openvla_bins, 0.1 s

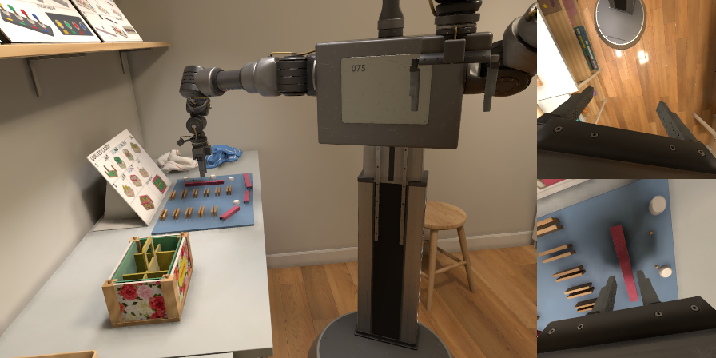R -278 -29 1632, 7 94 35, 0 -35 94, 36. L 332 -137 703, 8 94 34, 91 8 -41, 110. Base. Camera 576, -8 -94 -34

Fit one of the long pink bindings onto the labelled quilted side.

128 133 130 128 128 128 83 128 128 128 128 128 128 255 128 128 128
